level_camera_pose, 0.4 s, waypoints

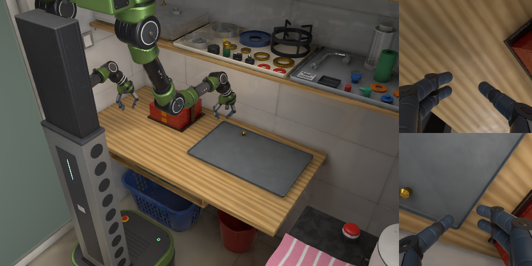R 117 1067 1615, -16 98 10, -99 -16 -4, 32, tips 0 -25 145, 12 24 146, -12 24 146. L -397 1050 1692, 0 100 0, 99 0 12, 38, tips 0 28 146, 12 -27 146, -12 -27 147. Base. Camera 1183, 0 59 81, 100 1 0
R529767654484598510401484496032t500500500i500500500m500500500 L401763673500600500599500512038t500500500i500500500m500500500 B500500500

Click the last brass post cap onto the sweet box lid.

R559768648483598512402485484032 L401762673500600500599500512037t500501500
